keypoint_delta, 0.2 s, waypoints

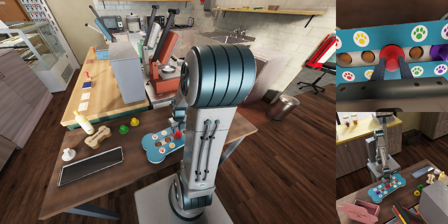R 57 570 421, 0 100 0, 88 0 48, 29. Base. Camera 638, 0 69 72, 100 0 0

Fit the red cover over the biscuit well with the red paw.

R500512498525500514475500486
